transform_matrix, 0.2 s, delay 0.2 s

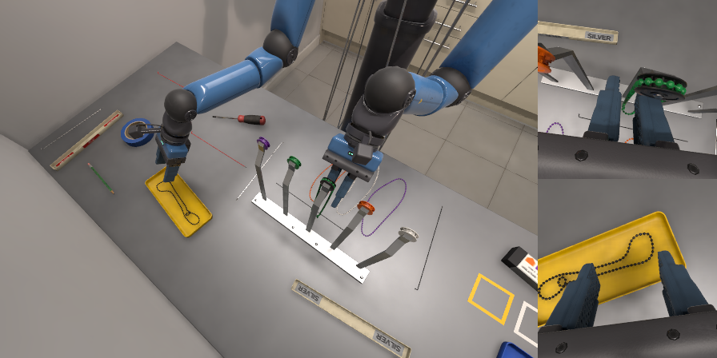R 633 -451 106, 48 -31 -82, -54 -84 0, 60. L 567 7 230, 64 -8 -77, -13 -99 0, 18. Base. Camera 785 4 712, -37 -25 -90, -45 89 -6
right matrix: 0.691 -0.542 0.478 0.633 -0.444 -0.841 -0.311 -0.451 0.570 0.003 -0.821 0.106; gripper: 0.060
left matrix: 0.758 -0.134 0.638 0.567 -0.104 -0.991 -0.083 0.007 0.644 -0.004 -0.765 0.230; gripper: 0.018
base: 0.000 0.000 0.000

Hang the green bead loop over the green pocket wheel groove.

right matrix: 0.691 -0.541 0.478 0.634 -0.443 -0.841 -0.311 -0.451 0.571 0.003 -0.821 0.106
left matrix: 0.758 -0.134 0.638 0.567 -0.105 -0.991 -0.083 0.007 0.644 -0.004 -0.765 0.230; gripper: 0.000
